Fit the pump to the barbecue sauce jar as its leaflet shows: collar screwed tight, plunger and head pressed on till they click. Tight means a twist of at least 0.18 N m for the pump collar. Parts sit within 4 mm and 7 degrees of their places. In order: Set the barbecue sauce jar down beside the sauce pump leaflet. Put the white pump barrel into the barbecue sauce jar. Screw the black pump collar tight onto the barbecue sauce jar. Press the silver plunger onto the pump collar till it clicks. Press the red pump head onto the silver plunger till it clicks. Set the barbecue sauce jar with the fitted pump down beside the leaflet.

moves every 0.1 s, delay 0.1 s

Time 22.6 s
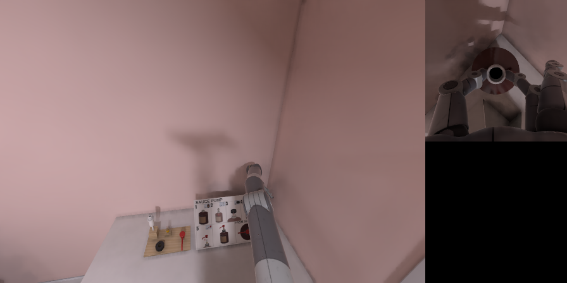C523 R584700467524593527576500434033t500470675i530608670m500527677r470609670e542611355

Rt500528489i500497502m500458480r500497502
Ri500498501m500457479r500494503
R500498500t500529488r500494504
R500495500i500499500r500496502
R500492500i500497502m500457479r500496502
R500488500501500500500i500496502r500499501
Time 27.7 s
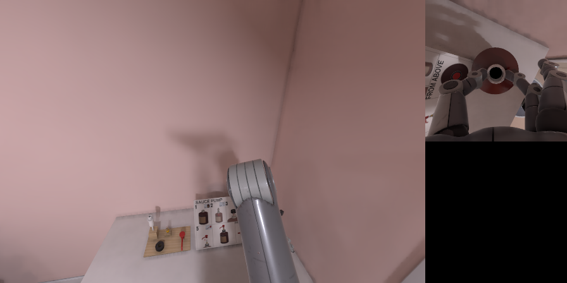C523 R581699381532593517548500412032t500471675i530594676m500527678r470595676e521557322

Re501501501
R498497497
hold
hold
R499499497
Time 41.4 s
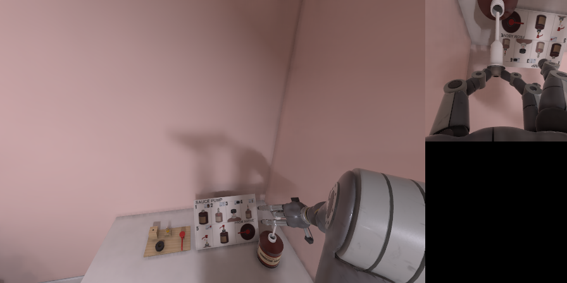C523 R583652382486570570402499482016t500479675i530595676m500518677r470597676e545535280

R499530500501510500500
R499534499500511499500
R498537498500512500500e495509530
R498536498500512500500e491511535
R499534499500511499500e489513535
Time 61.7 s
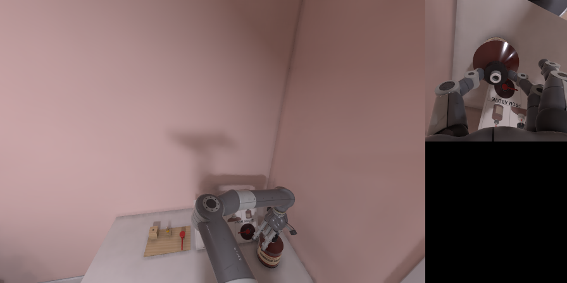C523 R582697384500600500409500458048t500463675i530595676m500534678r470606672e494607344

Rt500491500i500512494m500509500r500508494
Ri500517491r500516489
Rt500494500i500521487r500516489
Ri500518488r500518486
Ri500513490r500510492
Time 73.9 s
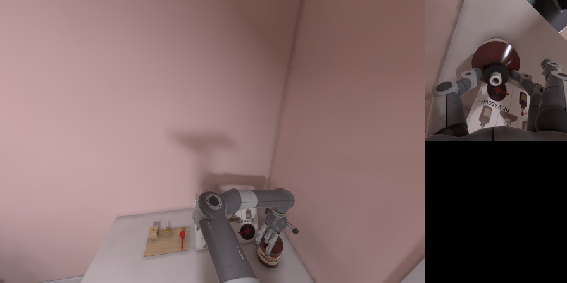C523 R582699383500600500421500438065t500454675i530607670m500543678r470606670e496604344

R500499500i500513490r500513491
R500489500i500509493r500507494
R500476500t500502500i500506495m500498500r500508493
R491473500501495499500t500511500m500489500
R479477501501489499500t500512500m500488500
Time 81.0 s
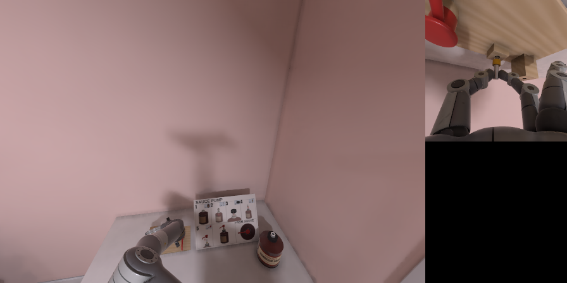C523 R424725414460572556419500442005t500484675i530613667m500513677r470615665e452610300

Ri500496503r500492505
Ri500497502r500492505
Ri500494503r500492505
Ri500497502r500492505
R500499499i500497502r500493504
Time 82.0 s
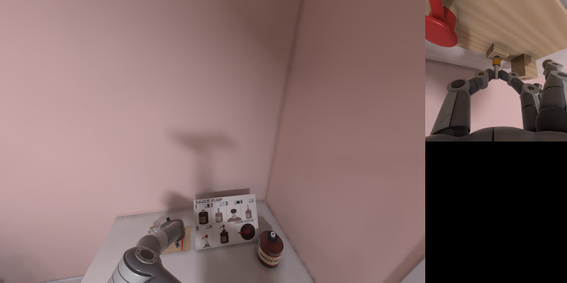C523 R424725414460572556419500442005t500484675i530603673m500513677r470599675e452610300

R500493500
R500480500i500494503
R503470498500501500500
R510466494500502500500e504471488
R520470488500504500500e502473483
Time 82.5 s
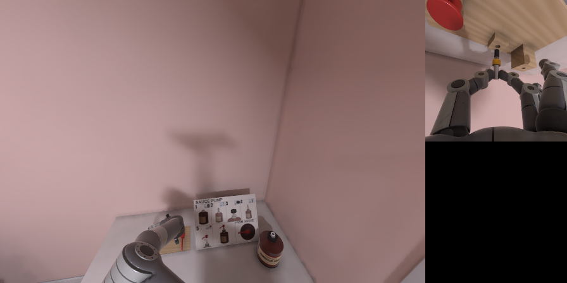C523 R426713413460572557418500443005t500484675i530596676m500513677r470598675e453600297

R533480481500507500500e501476479
R542486477500509500500e500480478
R544489476500509500500e500483478
R545489477500509499500e501484480
R546489479499509499500e503484483
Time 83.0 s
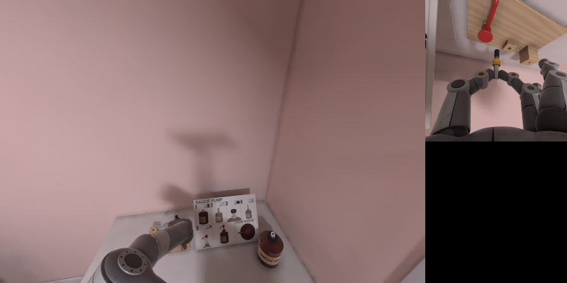C523 R448704401470572563410500456005t500484675i530596676m500513677r470598675e454589286

R547488482499510500500e504485486
R548488484500510500500
R549488487500510499500
R549488489499510499500
R550488493499510500500
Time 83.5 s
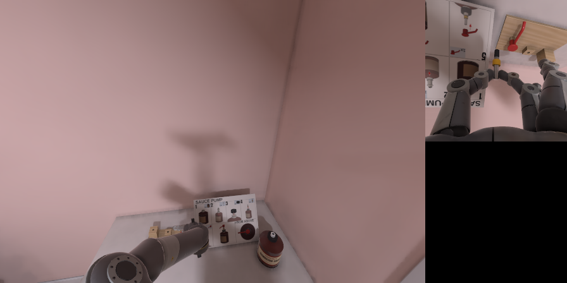C523 R475697392482572567404500473005t500484675i530596676m500513677r470598675e457580281

R550488495500509500500e507490504
R550488495500509499500e507491504
R549488495500510499500e510488506
R549488496500510500500e511488509
R550488496499510500500e512488510
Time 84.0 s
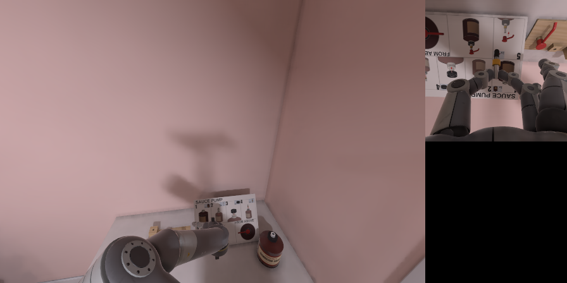C523 R503690389494572569400500491005t500484675i530596676m500513677r470598675e463573285

R550487495499510499500
R550488495500509499500
R549488495500509500500
R549487496500510500500e516489514
R550487496499510500500e516490514
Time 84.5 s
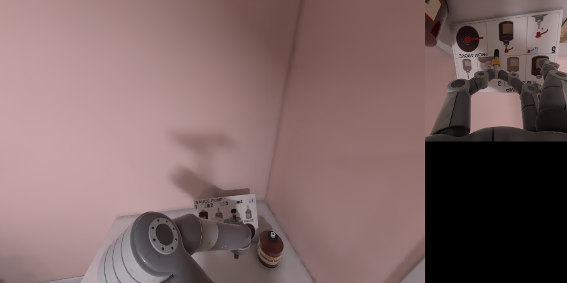C523 R531683387506573568400500509005t500484675i530596676m500513677r470598675e471566292

R549488496499510500500e518490514
R550488496500510499500
R550487495500510499500
R549487495500510500500
R550488495500510500500e522492516
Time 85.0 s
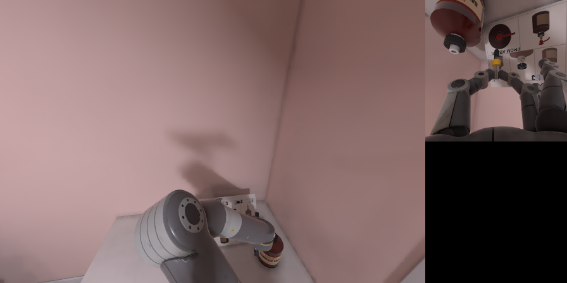C523 R559676384519573565404500527005t500484675i530596676m500513677r470598675e483560300

R549489496499509500500e520494515
R547488496499509499500e521494514
R538495497500508499500e516499515
R523508498500505500500e506509520
R510513499e500513517
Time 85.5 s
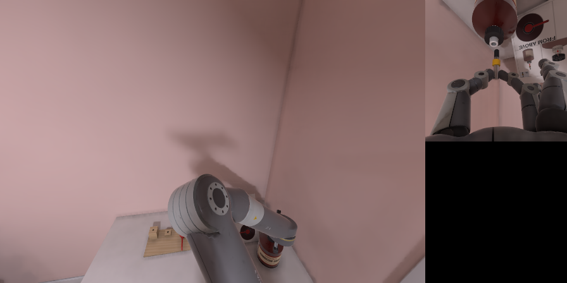C523 R581674382528574561409500541005t500484675i530596676m500513677r470598675e492559310

R502507500e498507508
R500501499e498502501
Re499500500
hold
R500501501
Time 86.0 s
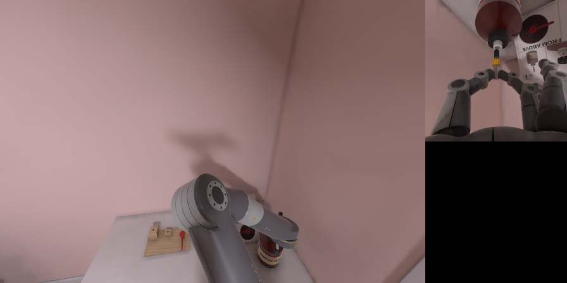C523 R582676382528574561409500541005t500484675i530596676m500513677r470598675e492561312

R500502501500500501500
R500503502
R500505501
R500505500
R500505500501500500500
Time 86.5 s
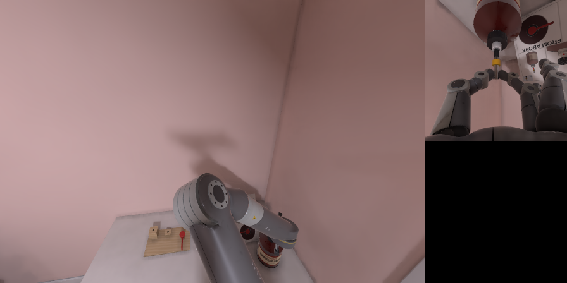C523 R582678382527574561409500541005t500484675i530596676m500513677r470598675e493562314

R500505500
R500505500
R500505499
R501505499
R500505500
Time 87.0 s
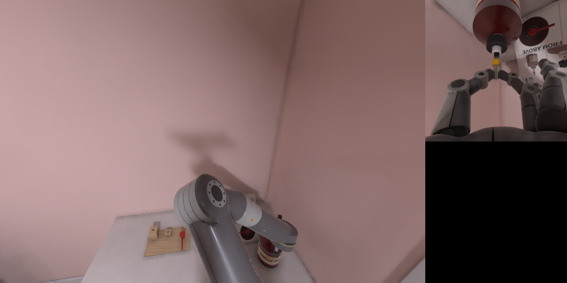C523 R582681382527574562409499541005t500485675i530596676m500513677r470598675e492565317

R500505501
R500505500
R500505500
R500505500
R500505500
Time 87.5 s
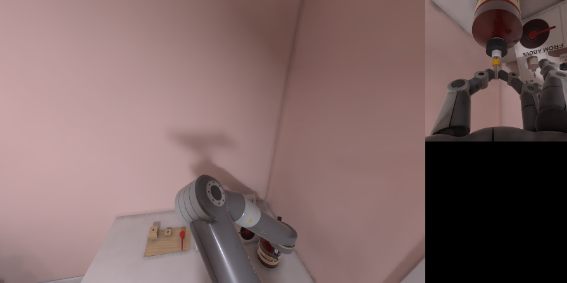C523 R582684382527574562409499541005t500485675i530596676m500513677r470598675e492568319

R500506500
R500505500
R500506500
R500508500
R500509500
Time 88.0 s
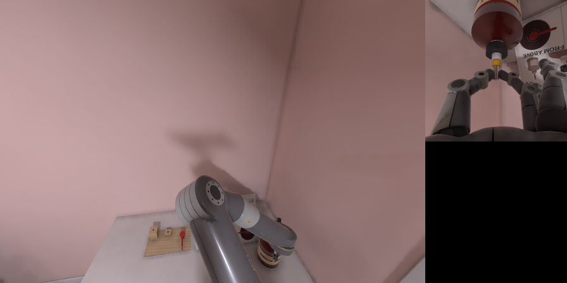C523 R582685383528573563409499541005t500485674i530596676m500513676r470598675e492569321

hold
R499507500
R499505500
R500504500
R500502500
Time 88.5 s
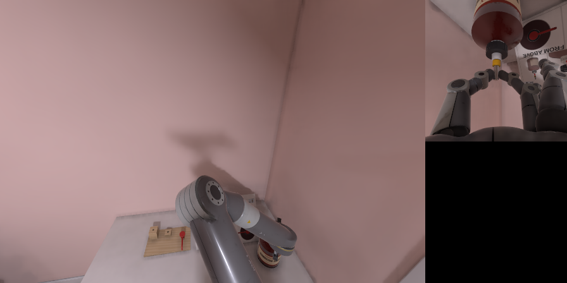C523 R582685383527573562409499541005t500485674i530596676m500513676r470598675e492569321

R500501500
R500499500
hold
R500499500
hold
hold
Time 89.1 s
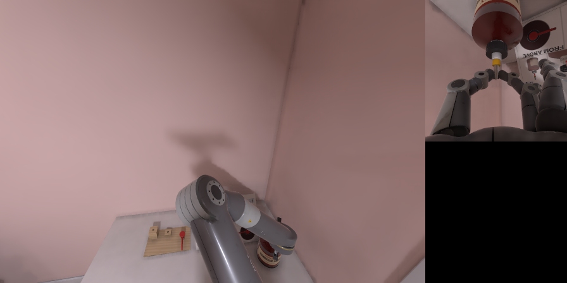C523 R582685382527574562409499541006t500484675i530596676m500514677r470598675e492568320

Rt500510496m500484493
Rt500499500m500499500
Rt500498500m500501500
Rt500497500m500502500
Rt500497500m500503500
Rt500492500i500508496m500508500r500508496
Rt500492500i500517490m500509500r500515491
Rt500493501i500520487m500507501r500516490
Ri500516489m500504501r500513491
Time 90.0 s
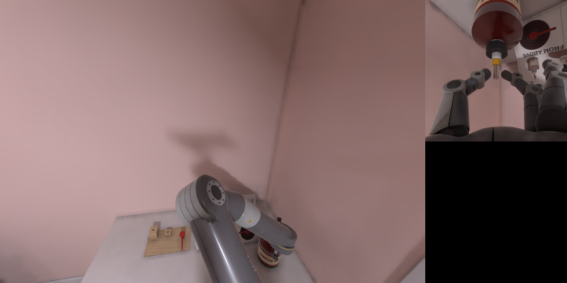C523 R582685382527574562409499541025t500475675i530609669m500523677r470610669e492568320

Rt500497501i500513491r500512491
R499494497i500510493r500510491
R496483492m500501500r500508493
R486480490t500492500i500503497m500508500e492481471
R471487493500499500500t500489500m500512500e483488467
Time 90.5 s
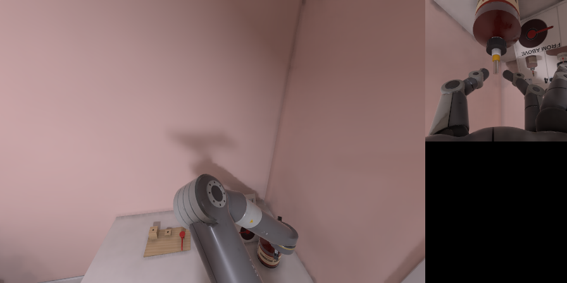C523 R579679380527574562409499541031t500472676i530623658m500526678r470624658e490562312

R459499499499497500500e476497470
R454510504499497500500i500504497e472507478
R453516507500497500500t500497500
R453517507500497500500i500503497
R452517507500497500500
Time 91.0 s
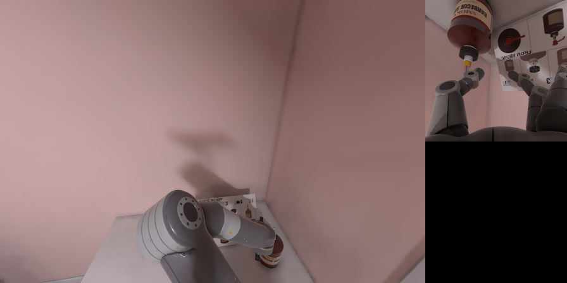C523 R554684381524574563407499536051t500462676i530625657m500537678r470624657e476565299

R452517506500496500500
R453517506500496500500
R453516507500496500500e477517482
R453516507500496500500
R452516507500497500500
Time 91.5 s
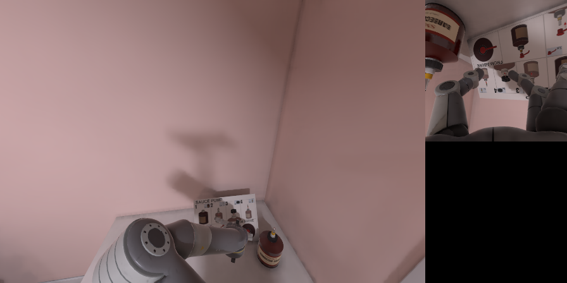C523 R528693386520574564405500530051t500462676i530625657m500537678r470624657e463574289

R453517506500497500500
R453516506500496500500
R452516507500496500500
R452517507500496500500
R453516507500496501500
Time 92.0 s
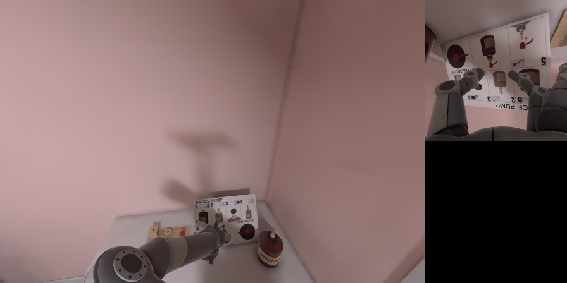C523 R501702389516574566403500524051t500462676i530625657m500537678r470624657e456582282

R453516506500496501500
R453516506500496500500
R453516507499497500500
R453516507499497500500
R453516507500496500500
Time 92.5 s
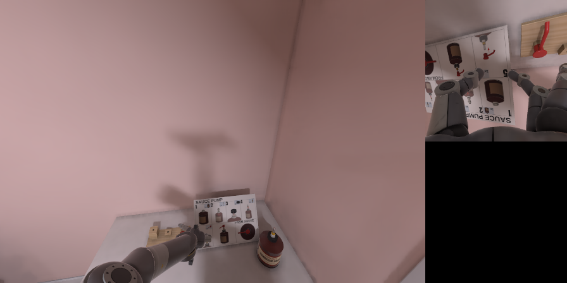C523 R474712393512574566402500518051t500462676i530625657m500537678r470624657e452589280

R453516506500496501500
R453516506500496501500
R459514507500497500500
R467512505500497500500
R478507502
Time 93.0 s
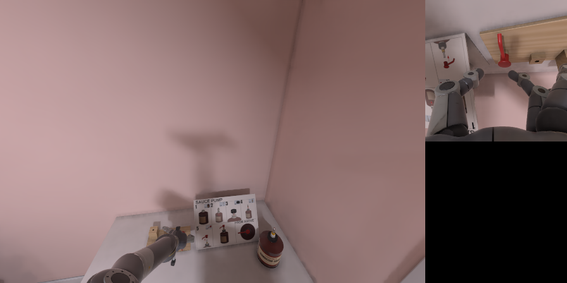C523 R450720397509574566401501512051t500462676i530625657m500537678r470624657e449598282

R492502501
R499500500
hold
hold
R501508506
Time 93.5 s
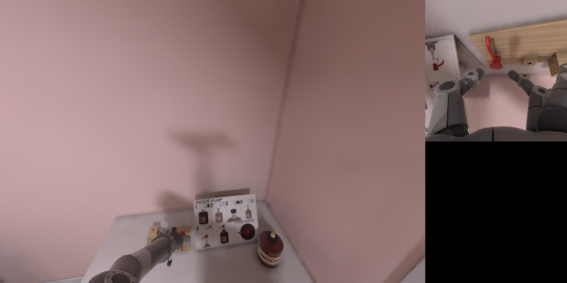C523 R448721397508574566401500511051t500462676i530625657m500537678r470624657e448598282

R502517513
R502522516
R502520515
R502516512
R501512509
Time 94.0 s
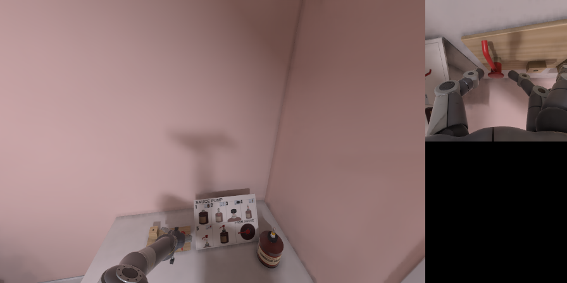C523 R449731404508574566401500511051t500462676i530625657m500537678r470624657e448608290

R501507506
R501503502
hold
hold
Rt500505500m500496500
Rt500512500m500488500
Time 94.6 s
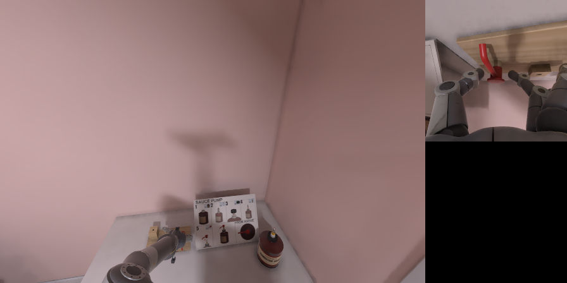C523 R449733406508574566401500511051t500462676i530625657m500536678r470624657e448610291

Rt500512500
Rt500513500m500488500
Rt500503499i500499501m500496499
Rt500510497i500495504m500485495r500495504
Rt500501500i500500501m500499500r500501500
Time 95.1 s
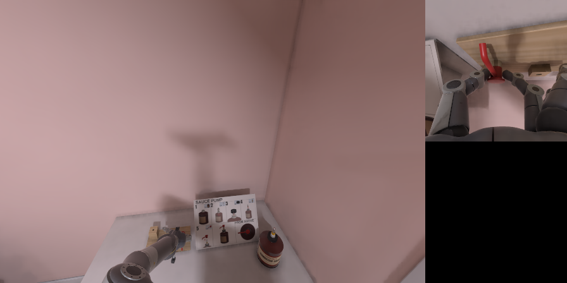C523 R449733406508574566401500511024t500475675i530624658m500523677r470624657e448610291

Rt500510497i500497502m500487496r500497503
R500500500t500517494i500494505m500476490r500494505
Rt500522491i500492506m500467485
Ri500492506m500468485r500492506
Ri500492506m500468485r500492506
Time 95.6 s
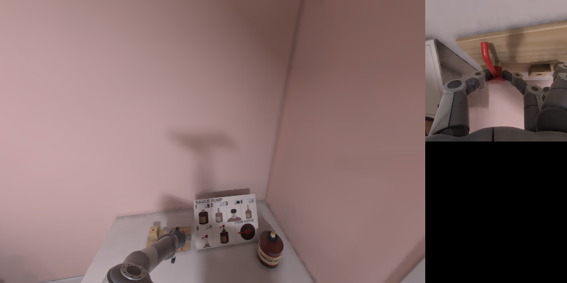C523 R449733406508574566401500511019t500478675i530615664m500521677r470617664e448610291

Ri500492505r500492505
Ri500492505r500492505
Ri500492505r500492505
R500497500i500492505r500492505
R500486500i500492504r500492505
